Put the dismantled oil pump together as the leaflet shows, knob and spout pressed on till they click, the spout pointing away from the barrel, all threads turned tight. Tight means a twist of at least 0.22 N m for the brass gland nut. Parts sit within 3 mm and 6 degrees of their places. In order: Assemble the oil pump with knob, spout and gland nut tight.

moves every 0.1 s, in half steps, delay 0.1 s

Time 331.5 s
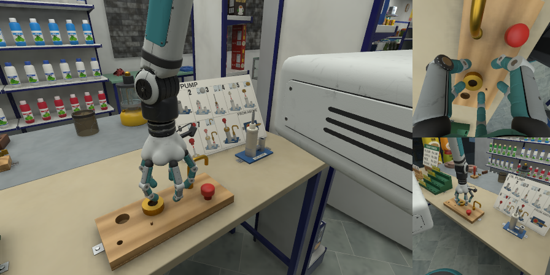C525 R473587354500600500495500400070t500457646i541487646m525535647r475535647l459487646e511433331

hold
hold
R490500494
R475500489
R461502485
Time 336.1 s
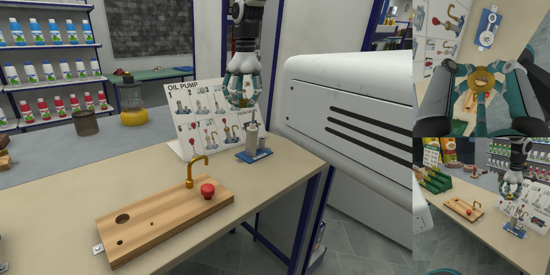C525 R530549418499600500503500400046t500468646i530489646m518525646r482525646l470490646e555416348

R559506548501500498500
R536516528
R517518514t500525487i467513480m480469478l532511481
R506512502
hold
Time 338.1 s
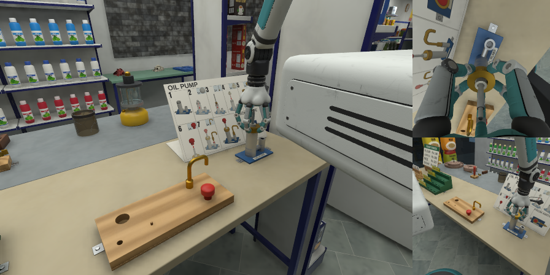C525 R539577426500600500503500400046t500468646i530490646m518525646r482525646l470490645e555434364

hold
hold
R503500500500544500500
R503500500500588500500
R503500500500604500500
R503500500502606501500
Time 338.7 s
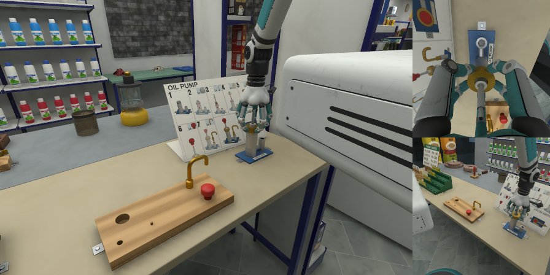C525 R539577426500600500453500412046t500468645i530490646m518525646r482525646l470490645e555434364

R503500500502606501500
R503500500500606500500
R503500500500606500500
R503500500500606500500
R504500498500606500500
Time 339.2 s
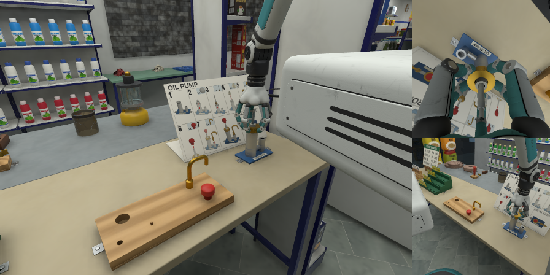C525 R539577426500600500400500491046t500468646i530489646m518525646r482525646l471490645e555434364

R504500498500604500500
R503500497500604500500
R503500497500606500500i468514480m479468477
R501500498500592500500
R501500498500564500500
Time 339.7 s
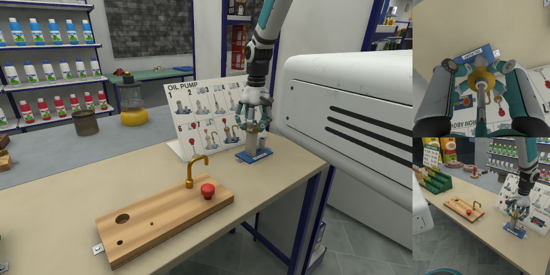C525 R539577426500600500435500576046t500468646i530490646m518525646r482525646l471490645e555434364

R503500497500542500500
R503500497500534500500
R501500498500534500500
R501500498500534500500
R501500498500538500500
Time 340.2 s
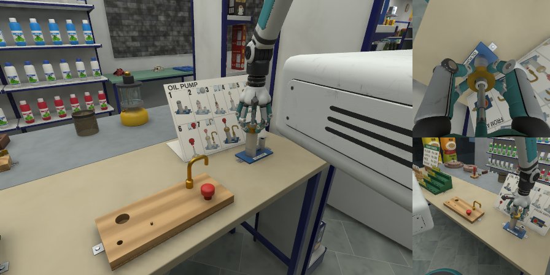C525 R539577426500600500466500594046t500468646i530490646m518525646r482525646l471490645e555434364

R501500498500564500500
R501500498500586500500
R501500498500574500500
R501500498500550500500
R501500498500538500500
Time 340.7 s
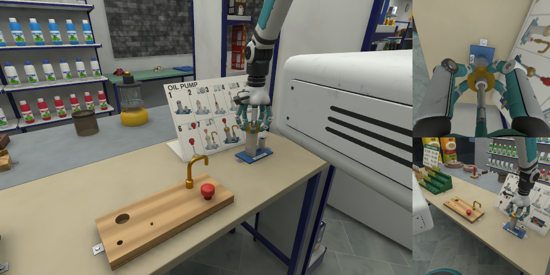C525 R539577426500600500526500597046t500468646i530490646m518525646r482525646l471490645e555434364

R501500498500534500500r522471478l531510482
R501500498500534500500
R501500498500534500500
R501500498500550500500
R501500498500578500500
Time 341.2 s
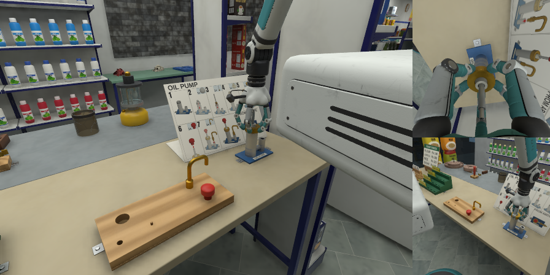C525 R539577426500600500559500580046t500468646i530490646m518525646r482525646l471490645e555434364

R501500498500598500500
R501500498500604500500
R501500498500604500500
R501500498500604500500
R501500498502604501500
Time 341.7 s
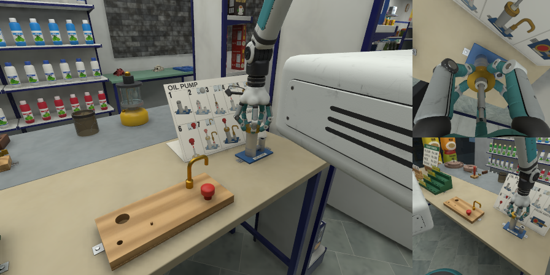C525 R539577426500600500600500498046t500468646i530490646m518525646r482525646l471490645e555434364

R501500498502604501500
R503502500499604502500t500518492i477511488m485476486r516478487l523507489
R502502501499604502500t500505498i493504497m495492497r505493497l507502497
R503502500500598500500t500499500i500500501m500500501r500500501l500500501
R501502498500562500500i501500500m501500500r500501500l499500500
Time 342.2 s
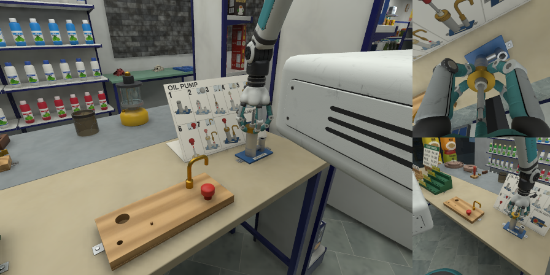C525 R539577426500600500554500416049t500467646i531489646m519526647r481526646l469490646e555435365

hold
Rt500499500i500500499m500500499r500500499l500500499
Rt500497499i502499499m501502499r498502499l498499499
Rt500496499i503499499m502503499r498502499l497498499
Rt500497500i503499500l497499500
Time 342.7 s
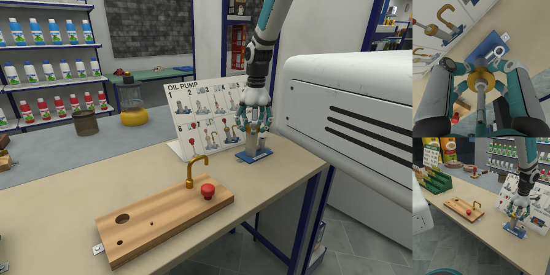C525 R539578426500600500546500411055t500464645i534488645m521528646r480528646l467489645e555435365

R503498500500494500500t500499501m502503501r498502501l497499501
R503498500500456500500t500499501i502500501m501502501r498502501
R501498498500416500500
R501498498500400500500
R501498498502396501500l499500500
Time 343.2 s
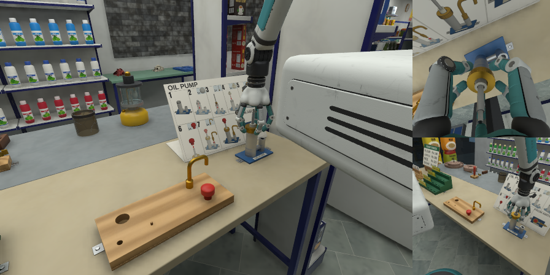C525 R539578426500600500584500446060t500462646i536488646m522531647r478531646l464488646e555435365

R501498498502396501500
R501498498500396500500
R501498498500396500500r500501500
R503498500500396500500
R504498498500396500500
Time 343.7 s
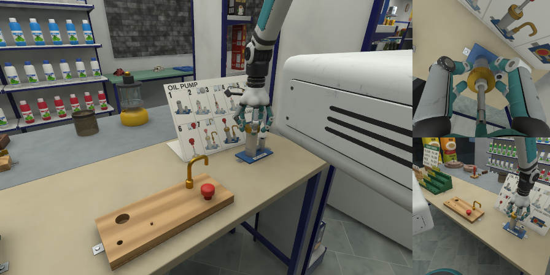C525 R539578426500600500591500541060t500462646i537488646m522531647r478531646l463488646e555435365

R501498498500396500500
R501498498500396500500
R501498498500396500500
R501498498500396500500
R501498498500396500500
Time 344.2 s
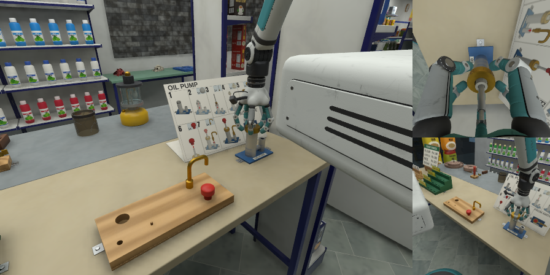C525 R539578426500600500515500599061t500462646i537488646m522531647r478532646l463488646e555435364

R503498500500396500500
R503498500500396500500
R501498498500396500500
R503498497500396500500
R503498497500396500500
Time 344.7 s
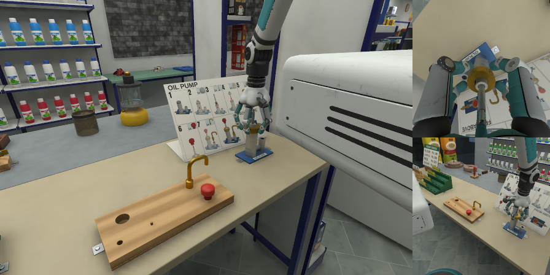C525 R539577426500600500425500567061t500462646i537488646m522531647r478532646l463488646e555435364

R501498498500396500500
R501500498500396500500
R501500498500396500500
R501498498500396500500
R501498498500396500500
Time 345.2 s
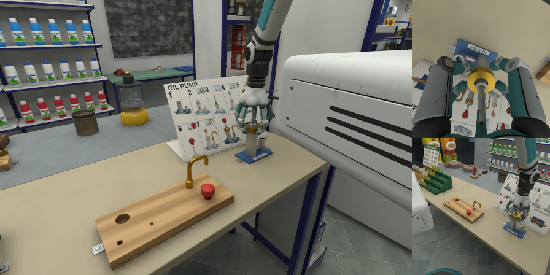C525 R539578426500600500403500474061t500462646i537488646m522531647r478532646l463488646e555435365

R501498498500396500500
R503498500500396500500
R503498500500396500500m500499499
R503498497500396500500t500503500i497501500m497496499r502497500l503501500
R503498497502396501500i496501500m497496500r502496500l504501500
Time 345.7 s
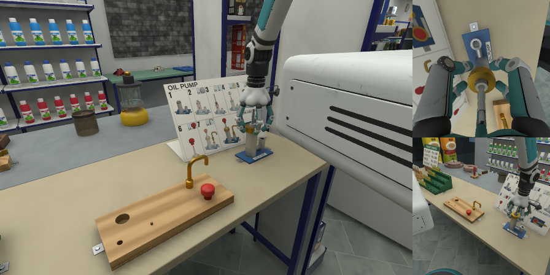C525 R539578426500600500469500405059t500462646i536488646m522530646r478531646l464488646e555435365

R501498498502424501500t500504500i496502500r502496500l504501500
R501498498500466500500t500504500i496502500m498497500r503496500l504501500
Ri496501500m497496500r503496500l504501500
Rt500499500i496501500m500499500r503496500l504501500
Rt500505498i492502497m495493497r505493497l507503497
R503500500500528500500t500516493i479507489m487482489r513482489l521507490
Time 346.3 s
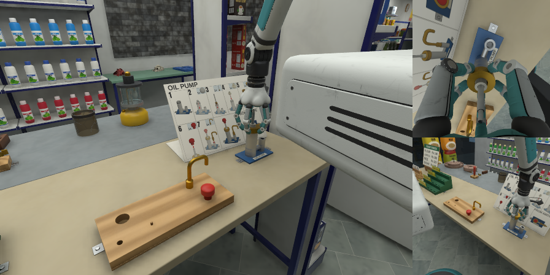C525 R539577426500600500503500400051t500466646i532490647m519527647r481526647l468489647e555435365

R503500500500570500500t500525488i467511480m480472480r520473480l532511481
R503498500500596500500t500525487i466511479m479471479r521471479l534510479
R501496498500604500500i467511480l533510480
R501496498500606500500t500524488r520471480
R503496500500604500500m479472480l533509481
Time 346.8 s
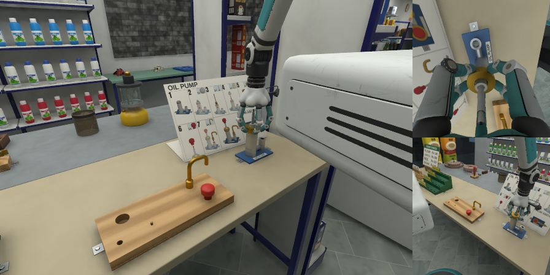C525 R539578426500600500435500424046t500468645i530490646m518525646r482525646l470491645e555435365

R503496500500604500500
R501496498500604500500
R501496498500604500500
R503496500500604500500
R503496500500604500500
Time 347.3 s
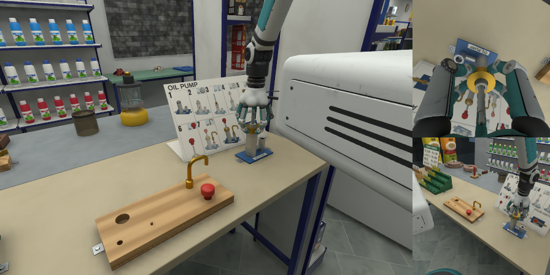C525 R539578426500600500401500513046t500468645i530491646m518525646r482525646l470490645e555435365

R501496498500606500500
R501496498500606500500
R501496498500604500500
R501496498500604500500
R501496498500604500500
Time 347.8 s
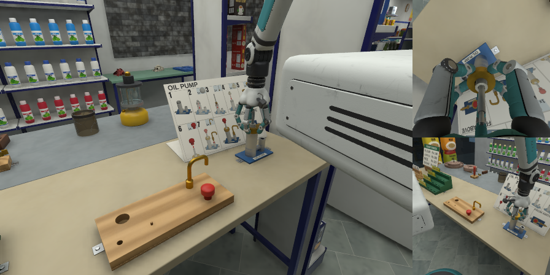C525 R539578426500600500457500590046t500468645i530491646m518525646r482525646l470490646e555435365

R501496498500604500500
R501496498500604500500
R501496498500604500500
R501496498500604500500
R501496498500604500500
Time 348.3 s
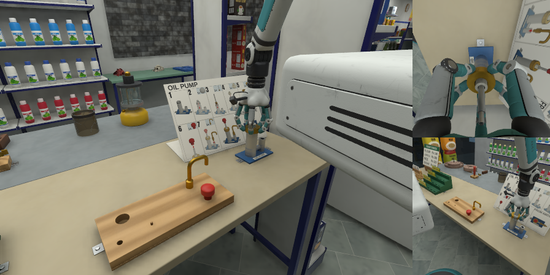C525 R539578426500600500552500586046t500468645i530491646m518525646r481525646l470490646e555435365

R501496498500604500500
R501496498500606500500i466509480m481471480l533510480
R501496498500606500500
R501496498500604500500
R501496498500604500500
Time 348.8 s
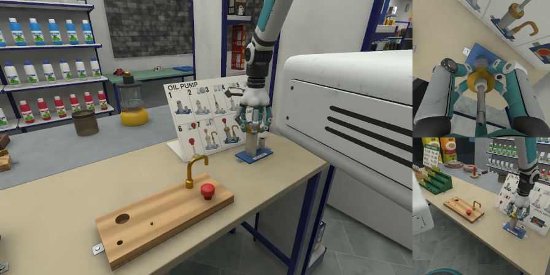C525 R539578426500600500600500503046t500468645i530490646m518525646r482525646l470491646e555435365

R501496498500604500500
R501496498500604500500t500515494i479507490m487482490r513482490l521506490
R501496498500604500500t500503499i496501499m497497499r502496499l504501499
R501496498500592500500t500499500i501500500m500501500r499500500l500499500
R501498498500552500500l500499500
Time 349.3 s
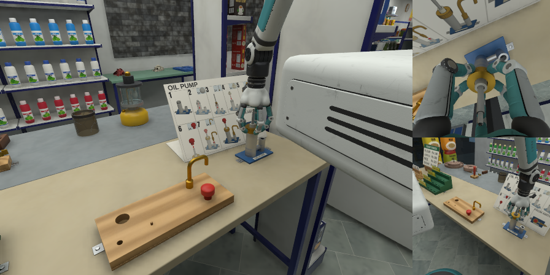C525 R539578426500600500558500419049t500467646i531490646m519526646r482526647l469491646e555435365

Rt500500499m500500499r500500499l500500499
Rt500499499i500500499r500500499l500500499
R501498498500500500500t500497500i502499500m501502500r498502500l497499500
Rt500497500i503499500m502502500r498502500l497499500
Rt500499500l498499500
